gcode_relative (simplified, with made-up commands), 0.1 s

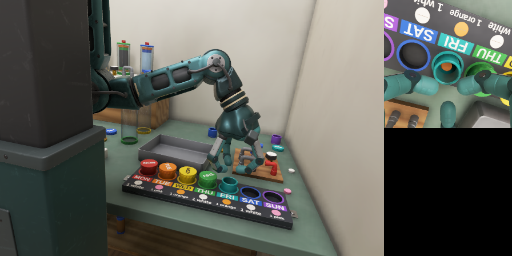R 150 -303 61, 1 0 -100, 21 98 0, 25, tips 0 -21 136, 18 10 137, -18 10 136. Base. Camera -343 -299 317, 93 18 -31, 22 -97 9

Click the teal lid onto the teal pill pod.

G91 G1 X-0.1 Y0.2 Z0.6 A0.0 B0.0 C0.0 S25.8
